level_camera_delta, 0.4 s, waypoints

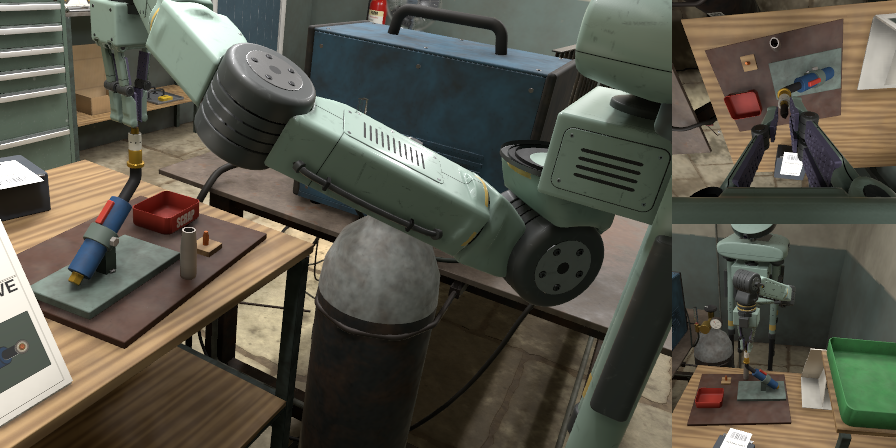R -262 249 840, 0 100 0, -55 0 -83, 15. Camera 502, 5 42 91, 99 -12 0

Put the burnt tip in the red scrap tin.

R500500500500525500500
